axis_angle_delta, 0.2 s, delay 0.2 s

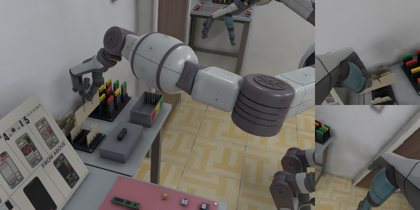R 601 -5 240, 0 0 -100, 100 0 0, 119, tips 21 -14 152, 30 130 154, 6 130 155. L 781 662 185, 8 3 -100, -90 -42 -8, 0, tips 21 -49 153, 25 -68 155, 9 -55 79. Base. Camera 84 1313 738, 45 -72 -53, -83 -55 4

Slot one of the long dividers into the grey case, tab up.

right position: 0.0 0.0 0.0
left position: -2.1 -9.7 0.5; rotation: 0.27 0.96 0.05 0.3; gripper: 0.0; thumb: 0.1 -0.8 -0.3; index: 0.1 0.8 -0.3; middle: 0.0 0.0 0.0
base: 0.0 0.0 0.0
